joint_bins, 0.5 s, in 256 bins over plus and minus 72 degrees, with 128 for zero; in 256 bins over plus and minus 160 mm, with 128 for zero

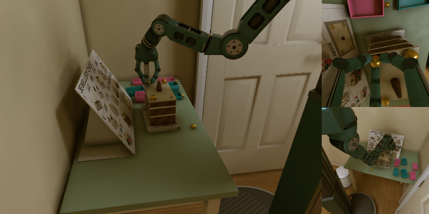R joints -43 26 84 -11 -71 -163, 464 330 952, 0 0 -100, -90 -44 0, 20, tips 0 -17 153, 16 9 153, -16 9 153. Torso joints 787. Base. Camera -321 776 1331, 73 -48 -49, -55 -83 -1

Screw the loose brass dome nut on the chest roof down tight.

119 143 103 81 93 221 3 128 140 122 118 122 121 139 121 121 128 128 128 128
